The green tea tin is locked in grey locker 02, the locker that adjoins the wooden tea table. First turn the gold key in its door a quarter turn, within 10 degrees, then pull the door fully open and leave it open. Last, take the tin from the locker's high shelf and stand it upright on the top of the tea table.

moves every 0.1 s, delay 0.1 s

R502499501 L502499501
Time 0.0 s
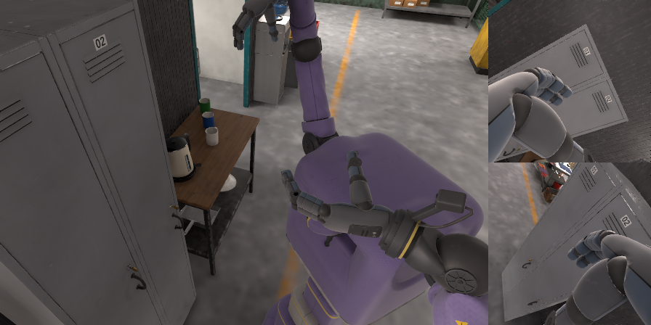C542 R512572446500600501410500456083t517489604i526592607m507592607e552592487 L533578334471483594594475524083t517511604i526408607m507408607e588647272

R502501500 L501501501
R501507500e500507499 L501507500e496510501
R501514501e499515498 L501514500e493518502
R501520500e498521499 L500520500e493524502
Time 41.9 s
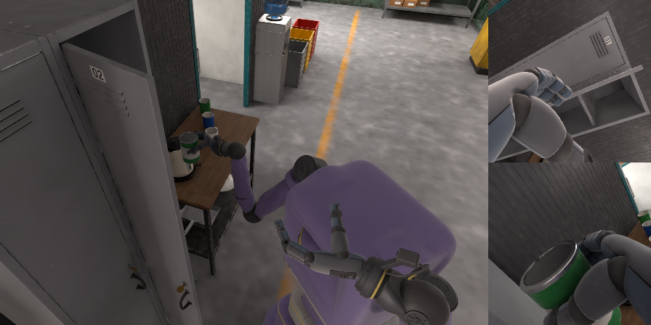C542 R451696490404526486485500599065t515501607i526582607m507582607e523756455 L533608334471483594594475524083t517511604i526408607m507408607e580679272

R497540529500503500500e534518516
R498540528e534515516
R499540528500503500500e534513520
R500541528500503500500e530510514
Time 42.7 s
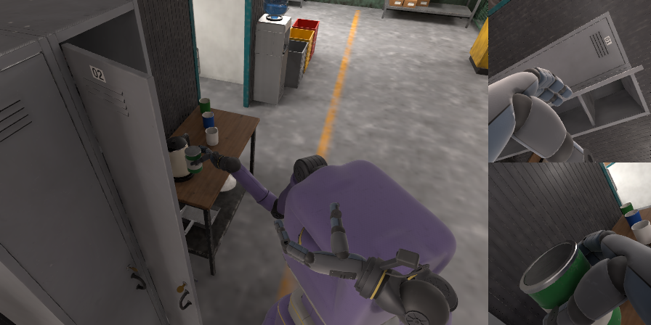C542 R448734515404526494494500600065t516501607i526582607m507582607e550766469 L533608334471483594594475524083t517511604i526408607m507408607e580679272

R505540527500504500500e510502499
R504540525500503500500e506501499
R503540523500503500500e503501499
R503539520500503500500e500501498
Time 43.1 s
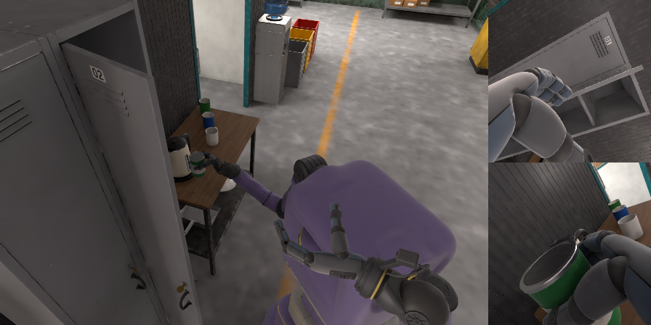C542 R449753527403526499499500600065t516501607i526582607m507582607e554766469 L533608334471483594594475524083t517511604i526408607m507408607e580679272

R502538516500502500500e498500497
R501536512500502500500e495499497
R500535508
R500534506
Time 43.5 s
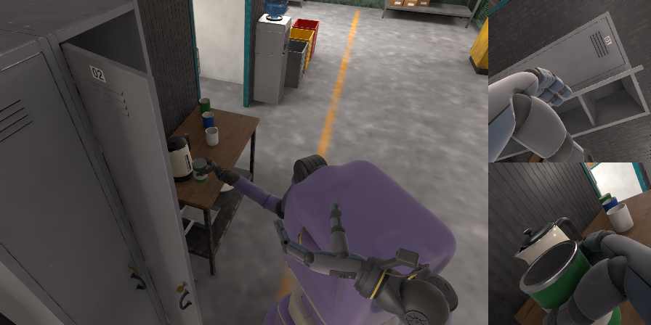C542 R449771534404526502502500600065t516501607i526582607m507582607e552766468 L533608334471483594594475524083t517511604i526408607m507408607e580679272

R499533505
R499530504
R499523502
R500514501
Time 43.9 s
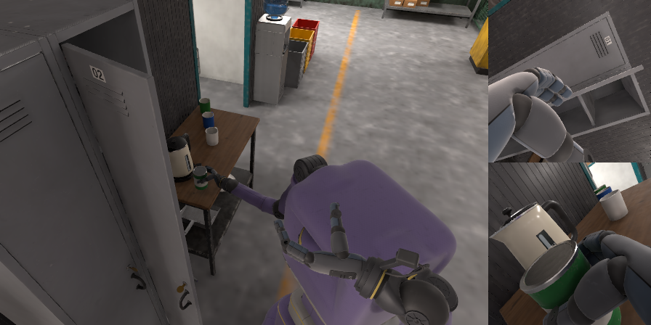C542 R448786536404526502502501600065t516501607i526582607m507582607e548765468 L533608334471483594594475524083t517511604i526408607m507408607e580679272

R501505501
hold
hold
R501498499
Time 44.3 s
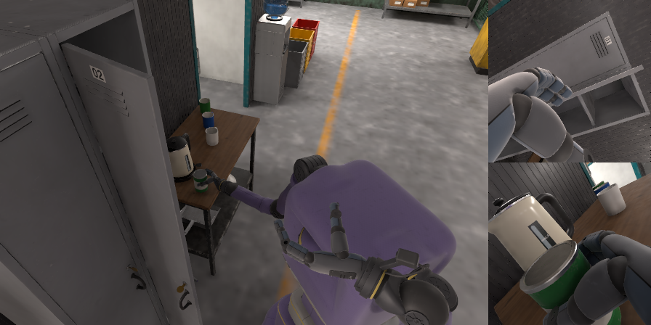C542 R448789536404526502502500600065t516501607i526582607m507582607e547765468 L533608334471483594594475524083t517511604i526408607m507408607e580679272

hold
hold
R502500500
R502502500
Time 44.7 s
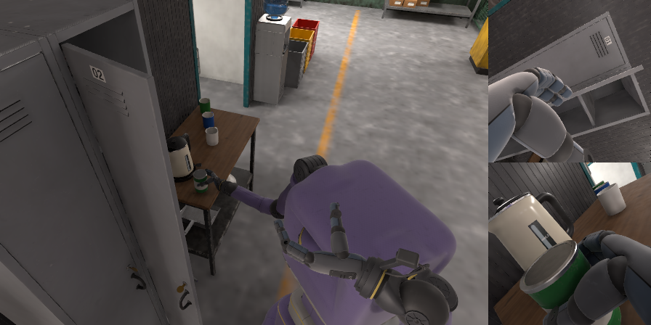C542 R448790536404526502502500600065t516501607i526582607m507582607e547765468 L533608334471483594594475524083t517511604i526408607m507408607e580679272

R501503500
R501503500
R502503500
R502502500
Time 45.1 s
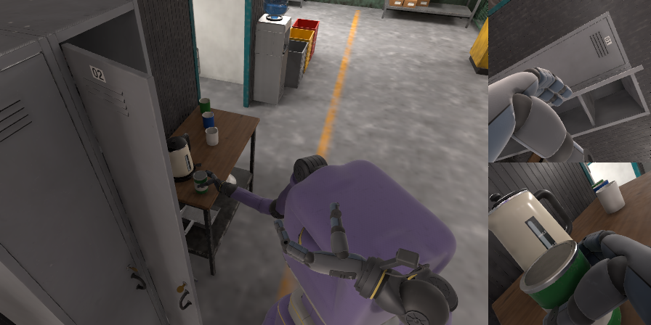C542 R448792536404526502502500600065t516501607i526582607m507582607e546765468 L533608334471483594594475524083t517511604i526408607m507408607e580679272

R501503500
R501503500
R501497500
hold
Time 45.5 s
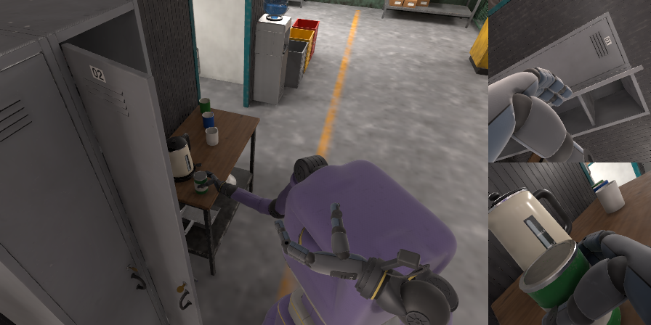C542 R448793536404526502502500600066t517501607i526582607m507582607e546765468 L533608334471483594594475524083t517511604i526408607m507408607e580679272

hold
hold
R502498499
Rt501522500m500489500
R501498500t501515501i500486500m500492501
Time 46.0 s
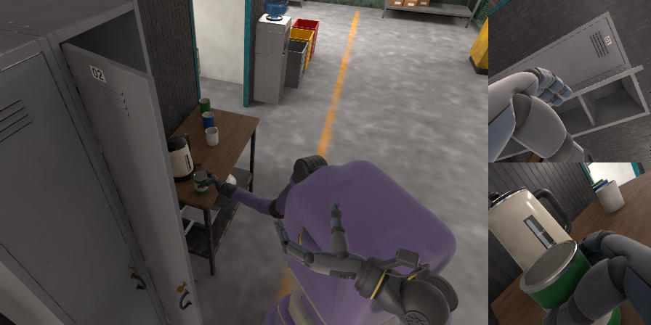C542 R448793536404526502502500600066t516501607i526582607m507582607e546765468 L533608334471483594594475524083t517511604i526408607m507408607e580679272

Rt500504500i500496500m500498500
Rt500499500i500502500m500502500
Rt500497500i500504500m500504500
Rt500496500i500506500m500506500
Rt501492499i500507500m500509500
Rt501491497m500506499
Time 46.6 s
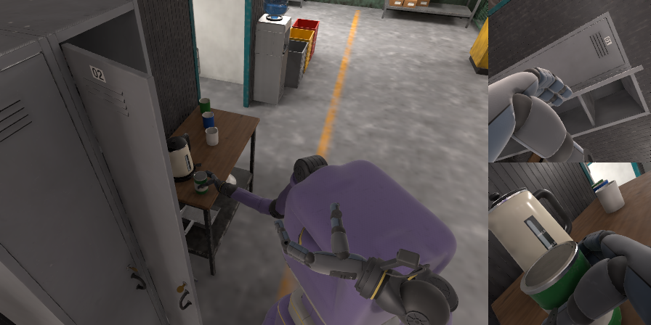C542 R448792536404526502502500600078t516494606i526588607m507588607e546765468 L533608334471483594594475524083t517511604i526408607m507408607e580679272

Rt502492497i500504499
Rt501497499
hold
Rt500501501
hold
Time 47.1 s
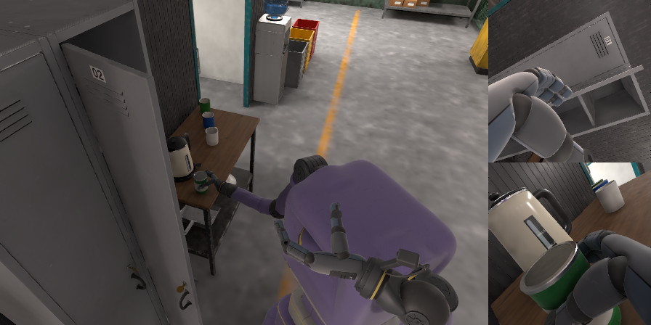C542 R448792536404526502502500600083t517489604i526592606m507592606e546765468 L533608334471483594594475524083t517511604i526408607m507408607e580679272

hold
hold
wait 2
R503499500
R509497500
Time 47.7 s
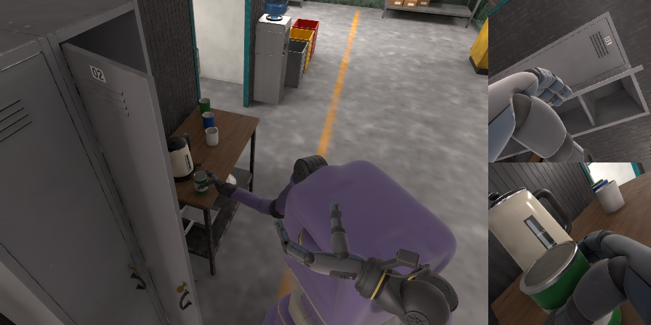C542 R448793536404526502502500600083t517489604i526592606m507592606e546765468 L533608334471483594594475524083t517511604i526408607m507408607e580679272

R517496499
R522495499
R525494500
R529491500
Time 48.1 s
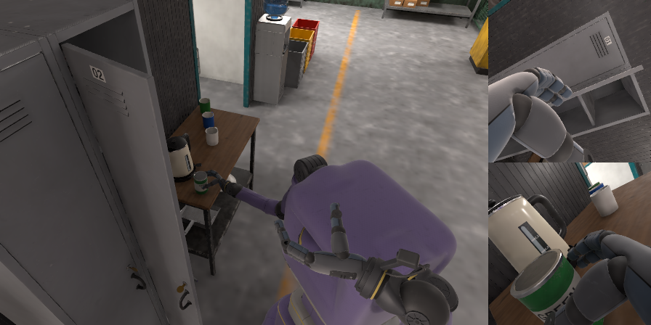C542 R457791536404527502502500600083t517489604i526592606m507592606e556767467 L533608334471483594594475524083t517511604i526408607m507408607e580679272

R532487500500500501500
R534481502
R534477503
R530478502
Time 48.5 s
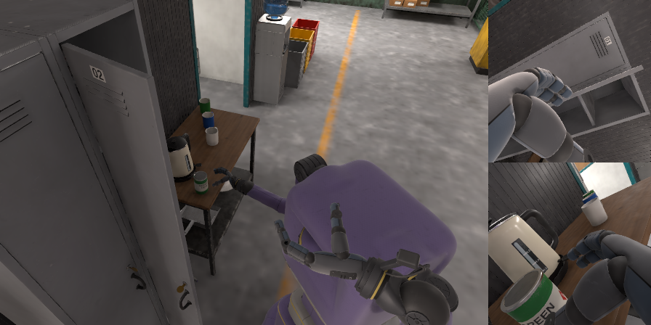C542 R471784537403526502502500600083t517489604i526592606m507592606e572767468 L533608334471483594594475524083t517511604i526408607m507408607e580679272

R525482502
R519486501
R513490501
hold
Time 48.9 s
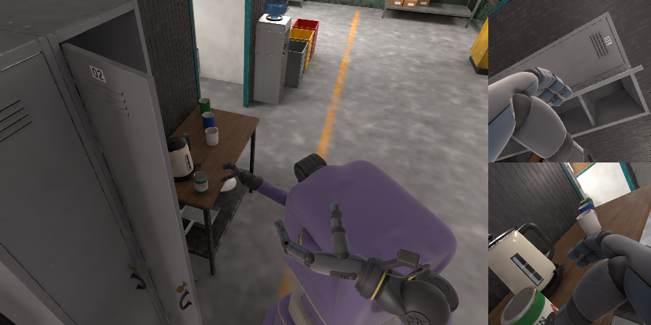C542 R480778537403526502502500600083t517489604i526592606m507592606e582766469 L533608334471483594594475524083t517511604i526408607m507408607e580679272

hold
R501499500
hold
hold
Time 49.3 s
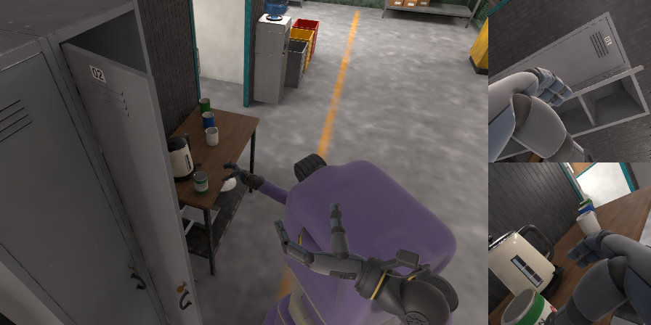C542 R480777537403526502502500600083t517489604i526592606m507592606e582766469 L533608334471483594594475524083t517511604i526408607m507408607e580679272

hold
hold
hold
hold
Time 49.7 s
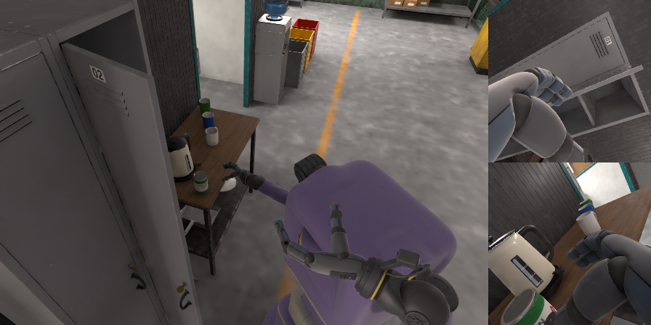C542 R480777537403526502502500600083t517489604i526592606m507592606e582766469 L533608334471483594594475524083t517511604i526408607m507408607e580679272

done
